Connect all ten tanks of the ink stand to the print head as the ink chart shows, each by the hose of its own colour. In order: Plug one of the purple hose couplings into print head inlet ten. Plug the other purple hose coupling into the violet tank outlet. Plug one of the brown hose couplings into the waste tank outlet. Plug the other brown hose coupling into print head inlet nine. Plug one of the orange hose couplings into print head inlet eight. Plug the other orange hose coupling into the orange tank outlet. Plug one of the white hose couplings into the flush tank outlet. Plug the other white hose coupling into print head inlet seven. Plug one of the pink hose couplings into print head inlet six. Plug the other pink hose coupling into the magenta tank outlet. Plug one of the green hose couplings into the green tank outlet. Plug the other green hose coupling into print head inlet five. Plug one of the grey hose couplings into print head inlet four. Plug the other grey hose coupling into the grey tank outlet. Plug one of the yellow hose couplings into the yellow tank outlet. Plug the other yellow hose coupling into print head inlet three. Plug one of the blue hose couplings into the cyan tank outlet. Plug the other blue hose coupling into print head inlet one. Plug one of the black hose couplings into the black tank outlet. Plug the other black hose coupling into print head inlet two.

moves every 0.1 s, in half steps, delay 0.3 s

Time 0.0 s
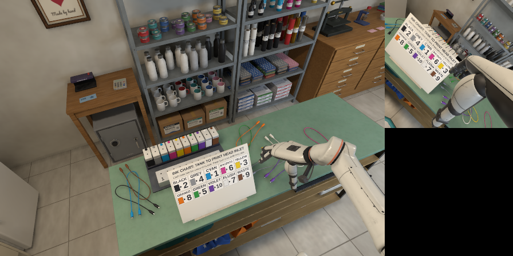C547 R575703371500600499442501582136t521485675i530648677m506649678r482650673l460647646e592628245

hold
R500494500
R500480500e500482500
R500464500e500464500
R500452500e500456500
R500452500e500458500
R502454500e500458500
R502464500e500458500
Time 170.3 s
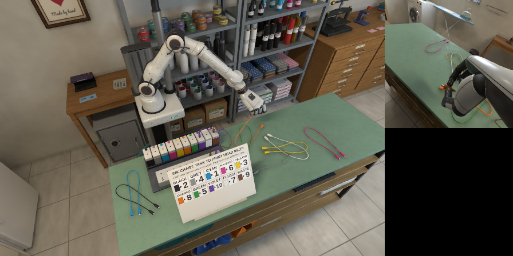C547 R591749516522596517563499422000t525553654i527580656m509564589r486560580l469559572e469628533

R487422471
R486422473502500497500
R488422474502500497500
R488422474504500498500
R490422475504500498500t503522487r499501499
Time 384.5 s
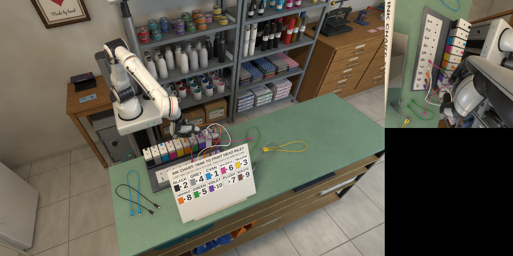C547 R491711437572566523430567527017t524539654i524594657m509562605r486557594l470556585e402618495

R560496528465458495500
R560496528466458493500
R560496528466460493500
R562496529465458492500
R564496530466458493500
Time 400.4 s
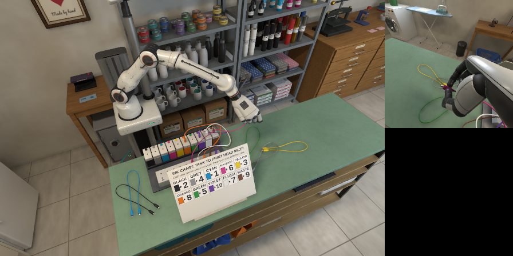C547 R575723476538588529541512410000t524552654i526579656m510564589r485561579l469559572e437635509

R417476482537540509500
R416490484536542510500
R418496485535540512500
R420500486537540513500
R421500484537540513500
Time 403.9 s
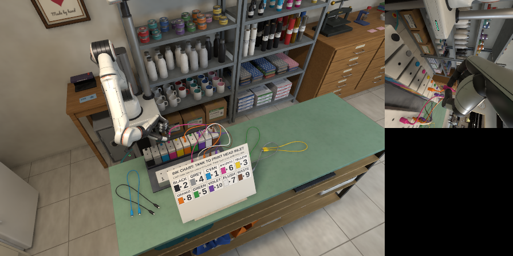C547 R454726451579561509488500599000t524552654i526579656m510564589r485561579l469559572e387617490

hold
R499512502502500497500
R499528502504502493500
R500542500505502491500
R499546502506502490500
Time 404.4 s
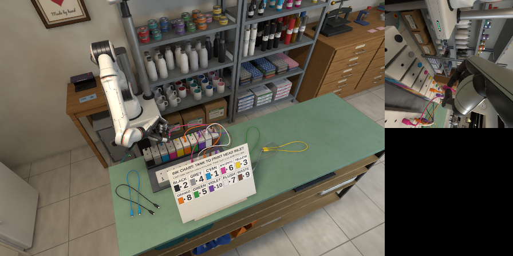C547 R454727452578561509489500599000t524552654i526579656m510564589r485561579l469559572e387617489

R497548501505502489500
R497544501504502490500
R499534502503502495500
R499524502
R497516501500500500500
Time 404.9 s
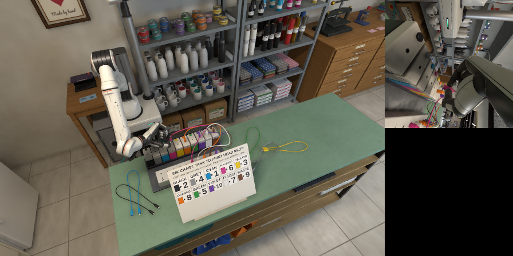C547 R454739452584553511490496599000t524552654i526579656m510564589r485561579l469559572e389623479

R497512501
R497508501
R498506503
R496504502
R493500500
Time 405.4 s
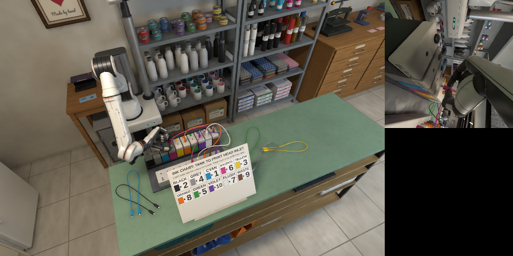C547 R454745452585552512490494599000t524552654i526579656m510564589r485561579l469559572e390627473

R491500499
R488500500
R482502498
R480502497
hold
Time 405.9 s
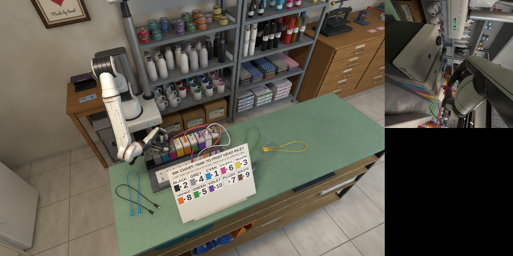C547 R453745451585552511490494599000t524552654i526579656m510564589r485561579l469559572e390627472

R496504500
hold
hold
hold
hold
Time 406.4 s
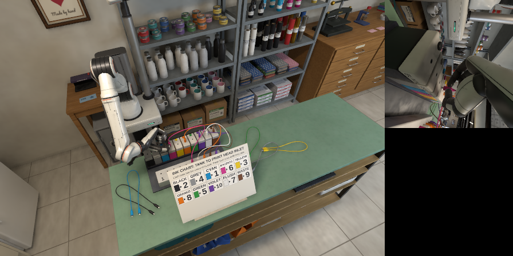C547 R451746451585552511490494599000t524552654i526579657m510564589r485561579l469559572e389627472

hold
hold
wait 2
R497504501
R500506500
R500508500
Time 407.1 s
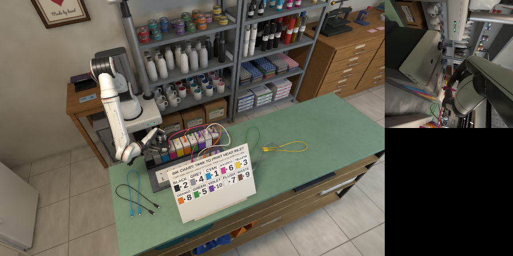C547 R451746451585552511490494599000t524552654i526579657m510564589r485561579l469559572e389627472

R500510500
R500512500498500499500
R500514500
R500514500
R503514499
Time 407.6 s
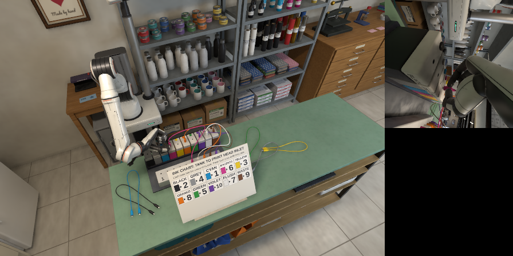C547 R451747451585552511490494599000t523553654i526579657m510564589r485561579l469559572e389628471

hold
hold
hold
R498502499t505516492i503483490
R498498499t502506497i501494497
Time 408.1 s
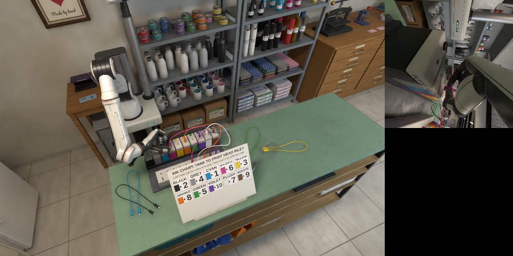C547 R452748451585552511490494599000t522553654i526579657m510564589r485561579l469559572e390629470

R498496499t500499500i499500500
R494492499t499499500i498501500
R489482498t499498500i499502500
R482470498t499497500i500502499
R479458499t500494500i499506499m500499503r500499502l500499502
R484446499t501489501i499511499m500499508l500500504
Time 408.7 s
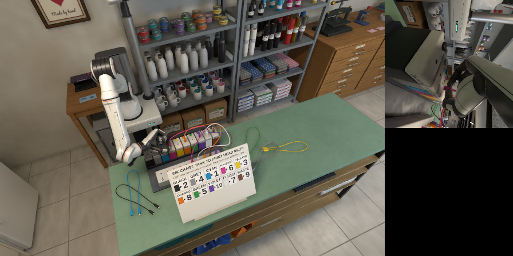C547 R451748451585552511490495599000t523552654i526581658m510564589r485561579l469559572e389628471

R487426502i499511500m499499508r500497508l500498504
R487408502t501494500m499500509r500498505l501497508
R490396501m499500508r501496506l501498505
R493396500m500500507r501497505l501500504
R496414502l501500502
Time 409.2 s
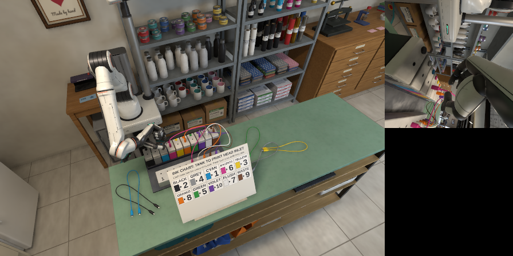C547 R447735450585552511491495599014t523542655i525591656m509562596r486559583l468559576e386622479

R499436502m500500502r500500503l501500502
R502466501l500500502
Rr499501502l500500502
hold
R499498502r500501502l501499501
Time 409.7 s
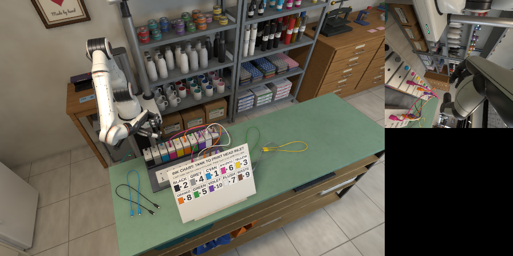C547 R445711450584553510491495599017t524540654i524594657m509562605r487555591l470556582e382615494

hold
Rr500501501 B500505500
B500514500
B500525500
B500534499
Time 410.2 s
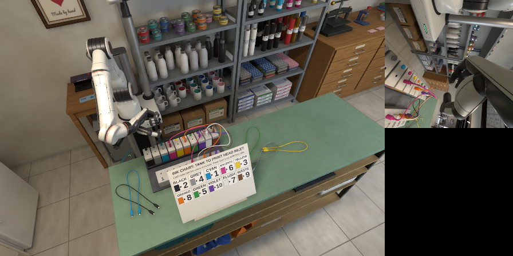C547 R445709450585552511490495599017t524540654i524594657m509562605r486556593l470556584e382615494

B501542499
B501550499
B500557500
B500562500
B500565499
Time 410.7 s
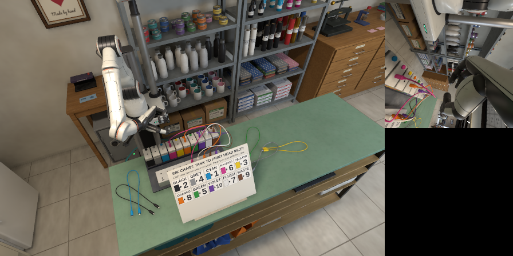C547 R458709455585551511490495599017t524540654i524594657m509562605r486557594l470556584e396615499

B501569499
B501569499
B501567499
B500565499
B500562500
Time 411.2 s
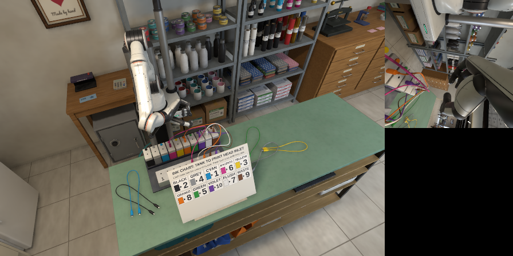C547 R490709467585552511490495599017t524540654i524594657m509562605r486557594l470556584e427615511

B500556500
B501549499
B501541499
B500533500
B500523500
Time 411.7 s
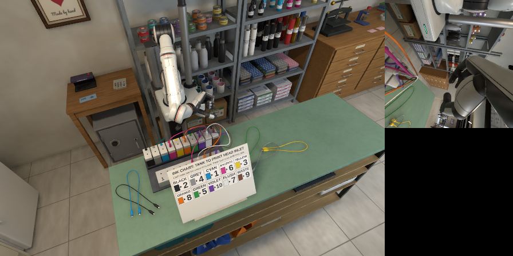C547 R523709479585552511491495599017t524540654i524594657m509562605r486557594l470556584e459615523

B500512500
hold
hold
hold
hold
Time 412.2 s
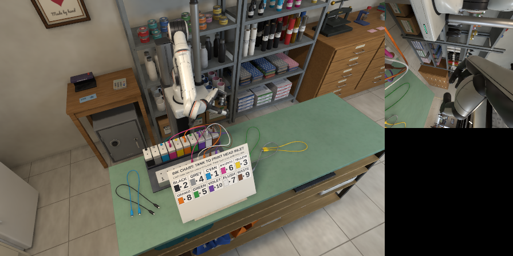C547 R537709484585552510491495599017t524540654i524594657m509562605r486557594l470556584e474615528

R521500489
R542500476498498503500
R564498464491490515500
R575494457482484526500
R581494455477478535500
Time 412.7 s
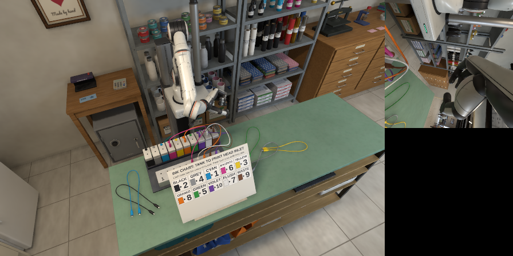C547 R538709483585552510491495599017t524540654i524594657m509562605r486557594l470556584e474615527

R580496457474476538500
R575498461472478539500
R570504465470478538500
R565512469472476539500
R560524473472476539500
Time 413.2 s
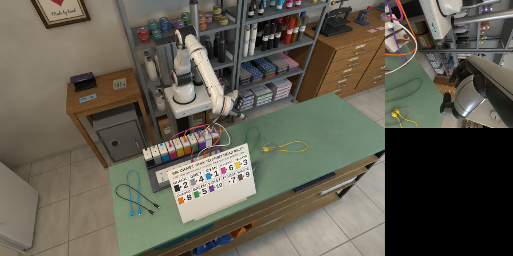C547 R557710472566573514473505596017t524540654i524594657m509562605r486557594l470556584e486620519

R551538477472476539500
R543548484472476539500
R530558493472476539500
R520564498472476539500
R511570502472474539500
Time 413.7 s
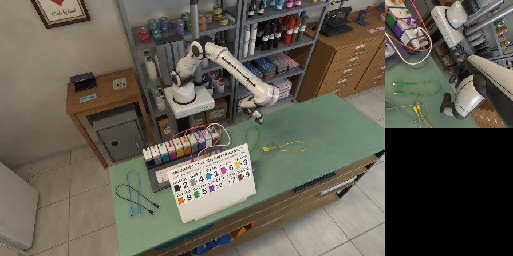C547 R573717463532595505448513584017t524540654i524594657m509562605r486557594l470555584e507632512

R507578504472474539500
R504590505472474539500
R502598501474476538500
R498600496481484528500
R492594493488490516500
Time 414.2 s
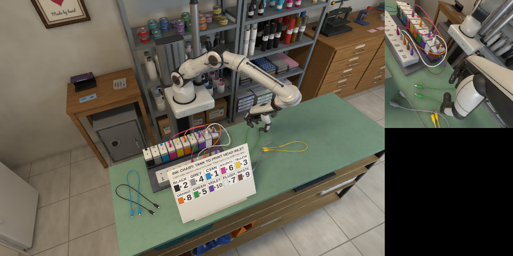C547 R577736461497599485425508566017t524540654i524594657m509562605r486557594l470555584e526646514

R487576490
R489556491
R493528496
hold
hold
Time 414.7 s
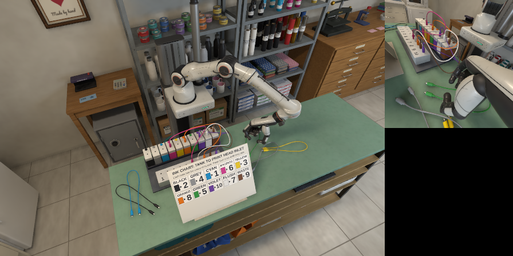C547 R575761459479593469416499554017t524540654i524594657m509562605r486557594l470555584e538662515

R497498501
hold
hold
hold
R496500502
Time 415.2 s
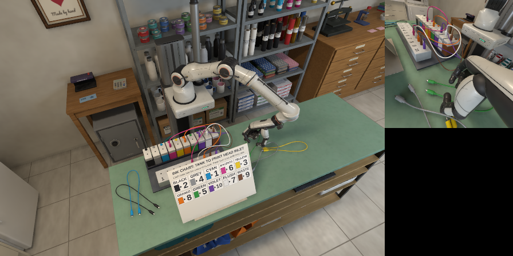C547 R575765458480593469416500554017t524540654i524594657m509562605r486557594l470555584e538663514

hold
R497498501
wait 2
R488512481500498500500t500504500i500495499
R480526460500496500500t501505499i501494498m500500499r500500499l500500499
R474538449500496500500t501501501i500498500m500500501r500501500l500500501
R477538453498496499500t500501499i500497499m500500501l501500500
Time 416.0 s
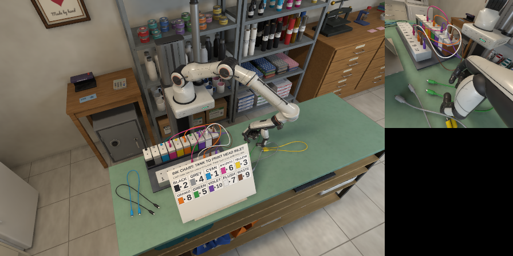C547 R575765458480593469416500554017t524540654i524594657m509562605r486557594l470555584e538663514

R483536471t501508497i501490497m500500497r500501497l500500498
R490530482t500501500i500498500m500500501r500499500l501500500
R497520493498498499500t501504499i501495499m500500499r500500499l500500499
R499514497t499496502i499505502m500500502r500500502l500500501
R509506496l500500501
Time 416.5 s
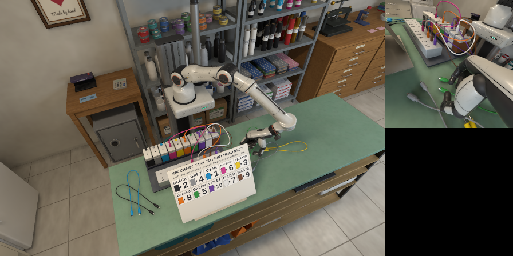C547 R570774447480593469415499552009t524545653i525588655m509562605r486558593l470556584e538670508

R521498489
R523496486
R519498488
R510500492
R501500498
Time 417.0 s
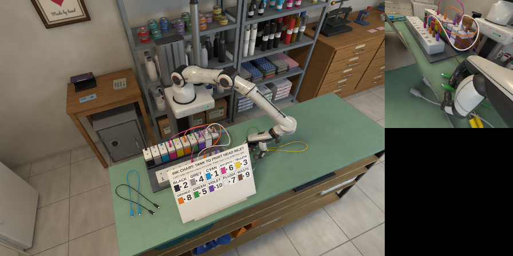C547 R572778445481593468414500551010t524544654i525589656m509561605r486557594l470555585e539676507

R492500505
R485502510
R486504508
R491506506
hold
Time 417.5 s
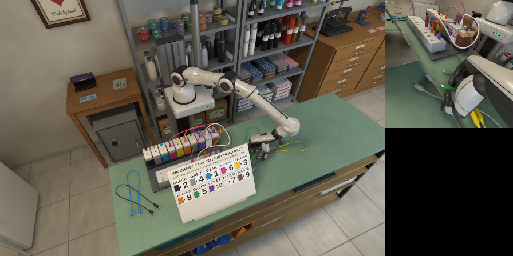C547 R574778443481593468414500551010t524544654i525589656m509561605r486557594l470555585e540680507

R496500502
hold
Rt501500500
Rt500504500i500497500
R497500501t500506500i500495500
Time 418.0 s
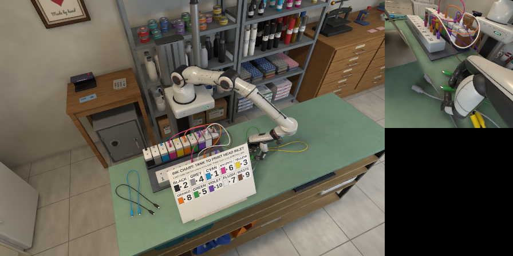C547 R573780444481593468414500551010t524544654i525589656m509561605r486557594l470555585e539678507

Rt500505500
Rt500503500i501495500
Rt500502500i501495500
Rt500502500i501495500
Rt500503500i500495500
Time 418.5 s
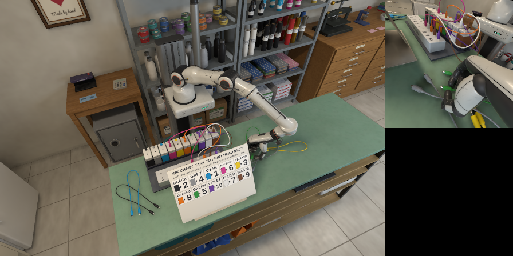C547 R573780444481593468414500551004t524549654i525586657m509561605r486557594l470555585e539678507

Rt500503500i500498500
Rt501504498i501495497r500500499l500500499
Rt502513493i503486492m500500497r500500496l500501497
Rt502518491i503481489m500500495l501501496
Rt502516492i503484491r500500496l501501496
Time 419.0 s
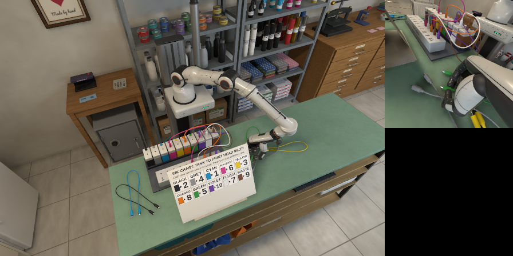C547 R573780444481593468414500551000t524551655i526581657m509561605r486557594l470555585e539678507

Rt501517492i500484491m500500495r500500496l501501496
Rt502516492i496486492m500500496r500500496
R499500502t502511495i498489495m500500496r500501496l501501497
Rt503513494i503487493m500500496r500501496l500501497
Rt502512494m500500496r499501496l500501497
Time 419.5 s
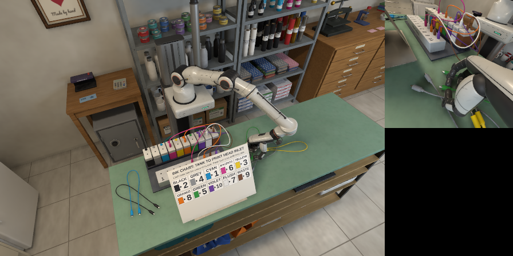C547 R572780444481593468414500551000t524552654i530579656m509561599r486557588l470557580e539678507

Rt503515493i502485492m500500496r499501496l500501497
Rt503517492i502483491m500501496r499501497l500501497
Rt503519490i502481489
Rt503522489i502479487m500502498r500502498
Rt504523488i503478486
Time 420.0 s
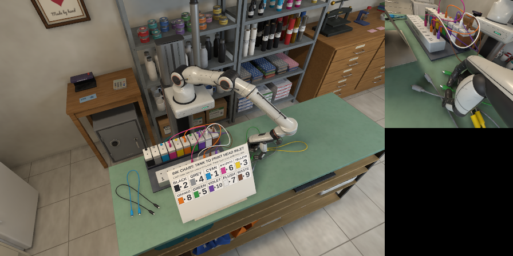C547 R573780444481593468414500551000t524552654i528579657m509562593r486558582l469559575e539678507

Rr500502499
R497500501t504524487i504477485
R497490501
R497478501
R496466502t504523488i505478486m500500499l500500499
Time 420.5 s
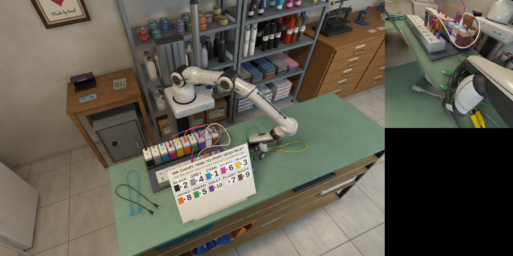C547 R573780444481593468414500551000t524552654i526579657m509564589r486560580l469559573e539678507

R496458502t503518490i504482489m500501498r499501498l500501498
R498448503t503514493i503486492m500501497r499501497
R502440504t502513494i502487493m500501499r499501498
R506432509r500501500
R509426512t503515493i503485492m500500501r500500501l501499501
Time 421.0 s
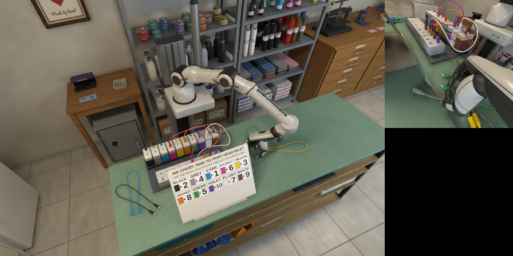C547 R573774444481593468414500551000t524552655i526579657m509564589r486561579l469560572e538674507

R512418514t503518491i504482490m500499501
R516412517t503520490i504480488
R520408521500504493500t504522488i505478486
R520404524503508483500t504525486i505476484m500500501
R520402524507510474500
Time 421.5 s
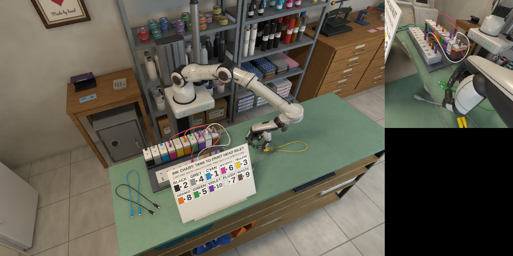C547 R575755446482593468414501551000t524552655i526579657m509564588r486561579l468560571e537665511

R520402524508512467500
R521404527510516464500
R524404526514516462500
R524406526515516460500
R526408527516518458500
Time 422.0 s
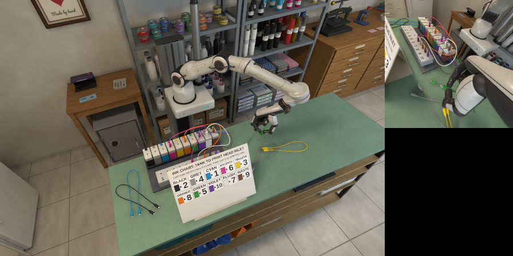C547 R583730453497596472419514557000t524552655i527579657m509564589r486561579l469559572e530650515

R526412530519518458500
R528410531522516455500
R529412529524516456500
R531414530526516457500
R534416532528516458500
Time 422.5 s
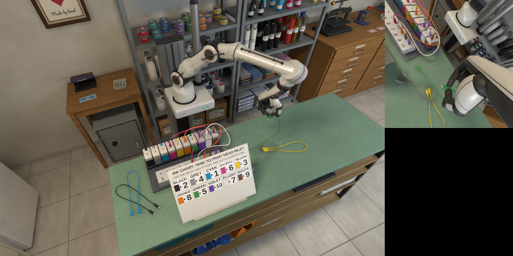C547 R592705461528594482438532572000t524552655i527579657m509564589r486561579l469559572e518637517

R533416534527516460500
R536418533527514460500
R538420534528512461500
R539422535530510462500
R541422537529510464500
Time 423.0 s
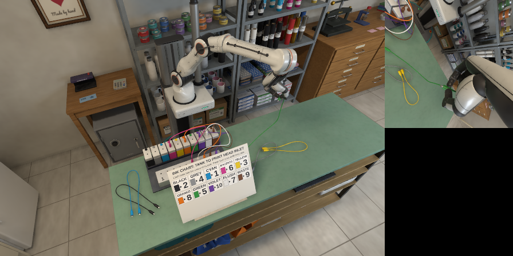C547 R604681470559581496463531588000t524552655i527579657m509564589r486561579l469559572e508629518

R540424538527508467500
R540426538526506469500
R538430534524502472500
R533434530520500475500
R533442527516500477500
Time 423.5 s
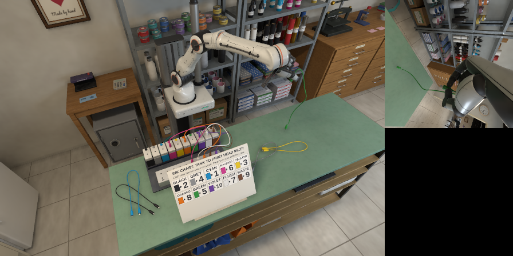C547 R617659480581559507481516597000t524552655i527579657m509564589r486561579l469559572e504626520

R528448527512500479500
R523456523509500482500
R519462519507498485500
R516468517505498489500
R513474513502498492500t504523488i504478486
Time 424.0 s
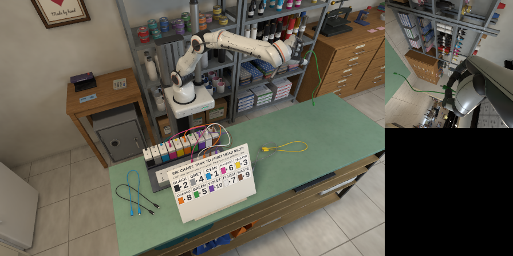C547 R627642489591540514483502599000t524552655i527579657m509564589r486561579l469559572e505626520

R505484508501500494500t504520489i504480487m500500499
R500494504500500496500t503516492i503484490m500501498r500501499l500501499
R496498502t503512494i503488493
hold
Rm500499501l501499501
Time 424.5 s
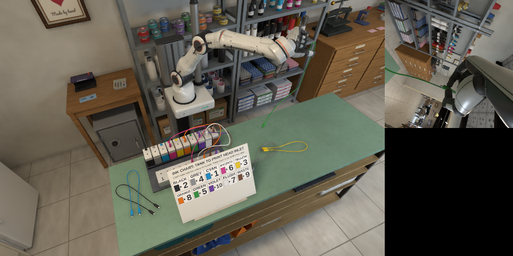C547 R632634492593532517482500598000t524552655i526579657m509564589r486561579l469559572e507627520

Ri500488493r500500501
hold
Rm500500501
hold
hold
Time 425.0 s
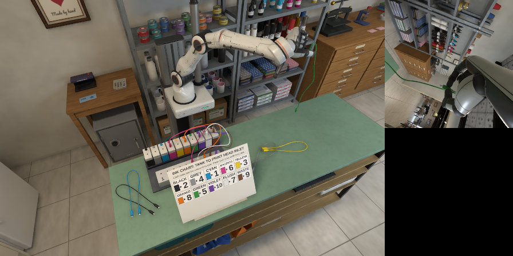C547 R632634492594531517482500598000t524552655i527579657m509564588r486562578l468560571e506627521

hold
hold
hold
hold
hold
